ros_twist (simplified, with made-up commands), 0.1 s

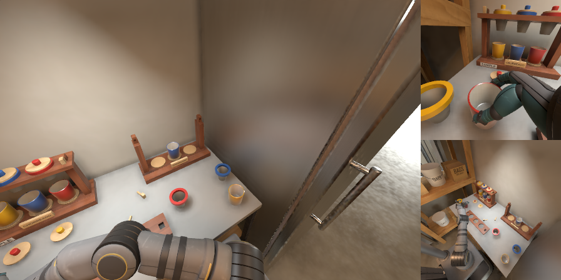R 413 602 66, 7 64 -76, 99 -11 0, 63, tips 13 2 105, 20 78 105, 5 77 105. Base. Camera 12 114 710, 66 -43 -62, -54 -84 0

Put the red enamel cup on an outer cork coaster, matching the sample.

twist: {linear: {x: 0.013, y: -0.022, z: 0.089}, angular: {x: -0.08, y: 0.04, z: -0.17}}
gripper: {position: 0.049}
thumb: {thumb_x: 0.000, thumb_y: 0.000, thumb_z: 0.000}
index: {index_x: 0.000, index_y: 0.000, index_z: 0.000}
middle: {middle_x: 0.000, middle_y: 0.000, middle_z: 0.000}
cmd_vel: {linear: {x: 0.000, y: 0.000}, angular: {z: 0.00}}
